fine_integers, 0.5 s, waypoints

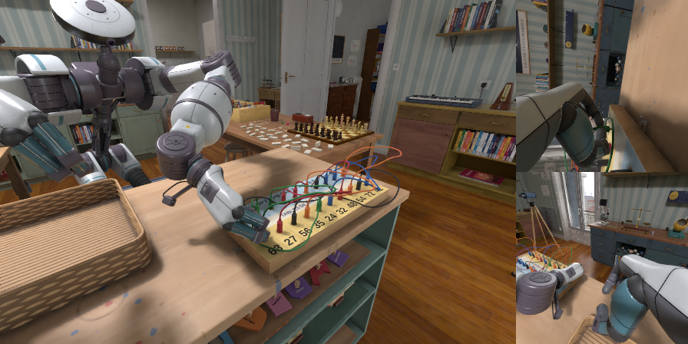R 763 -356 226, 3 48 -88, 100 -6 0, 12, tips 24 35 133, 26 81 136, 9 54 93. L 976 -139 60, 55 55 -63, -78 60 -16, 0, tips 24 -43 134, 27 -69 136, 9 -56 78. Camera 1193 -467 372, -53 74 -41, 82 58 -2
76324,-35558,22592,-19986,-18914,-5146,1191,2408,3544,13308,2575,8103,13564,886,5448,9326,97550,-13873,6022,-10821,19919,3088,0,2425,-4261,13372,2727,-6870,13557,872,-5574,7806

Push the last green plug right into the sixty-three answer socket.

76339,-35560,22578,-19988,-18908,-5141,1199,2399,3498,13346,2563,8093,13566,886,5451,9339,97664,-13842,5078,-10817,19927,3105,0,2625,-5361,12873,2927,-5870,13057,870,-5577,7795
